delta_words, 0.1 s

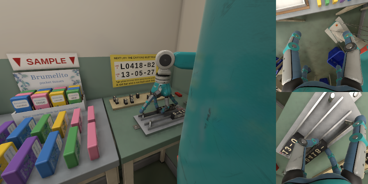R 99 246 409, 0 100 0, -40 0 92, 27, tips 0 -20 123, 93 0 111, 0 20 123, -93 0 111. L -351 -62 -95, 0 100 0, 50 0 86, 126, tips 0 73 123, 73 0 123, 0 -73 123, -73 0 123. Base. Head -60 22. Camera 284, 0 37 93, 100 0 0

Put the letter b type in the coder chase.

R up 13 away 1 open 1t500499500i502500498m500501500r497500497 L tipaway 0 B500500500
